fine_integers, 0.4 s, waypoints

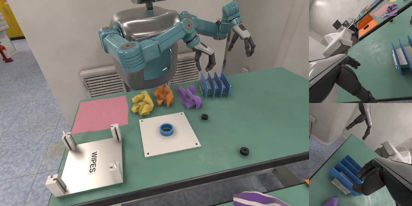R 434 90 135, 0 -1 -100, 61 79 -1, 20, tips 15 29 125, 21 64 126, 4 64 125. L 452 342 159, 0 0 -100, -100 0 0, 96, tips 15 12 123, 21 -106 124, 4 -106 125. Base. Camera 975 -535 503, -70 42 -57, 56 83 -8
43400,8969,13516,10110,29692,-116,1977,1519,2941,12451,2106,6415,12569,416,6420,12548,45159,34229,15936,-22220,22208,12,9600,1520,1202,12309,2118,-10568,12423,412,-10620,12530,0,0,0

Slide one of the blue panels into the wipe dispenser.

43388,10219,10448,10042,29763,-1,1942,1514,2980,12405,2104,6410,12571,415,6442,12551,45167,34205,15939,-22220,22213,5,9600,1520,1202,12309,2118,-10568,12423,412,-10620,12530,15,16,-1
